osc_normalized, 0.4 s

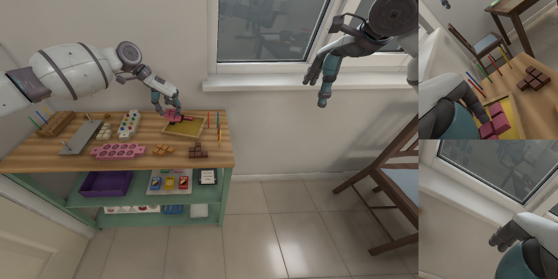R 748 -236 280, 0 0 -100, 100 0 0, 119, tips 21 -14 152, 30 130 154, 6 130 155. L 782 291 108, 1 1 -100, -16 99 0, 28, tips 21 -25 153, 22 -90 155, 9 -55 79. Base. Camera 232 14 519, 70 12 -70, 17 -99 0

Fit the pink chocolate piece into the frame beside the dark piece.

[0.000, 0.000, 0.000, 0.000, 0.000, 0.000, -1.00, 0.000, 0.000, 0.000, 0.000, 0.000, 0.000, 0.000, 0.000, 0.000, 0.108, -0.251, -0.241, 0.006, 0.003, -0.276, 0.79, 0.000, 0.000, 0.000, 0.000, 0.000, 0.000, 0.000, 0.000, 0.000, 0.000, 0.000, 0.000]
